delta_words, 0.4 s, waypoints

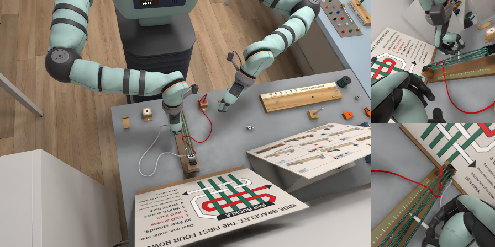R 44 732 307, -7 95 30, 16 31 -94, 0, tips 15 32 90, 16 43 92, 6 38 52. L 214 665 359, -1 100 0, 51 1 86, 7, tips 15 -25 90, 15 -53 91, 5 -36 62. Base. Camera 1596, 11 91 39, 99 -12 0

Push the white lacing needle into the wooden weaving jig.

R left 1 down 8 tipaway 4 tipright 17 open 1t502510494i502489493m500500500 L right 0 open 1t500500500i500500500m500500500 B500500500
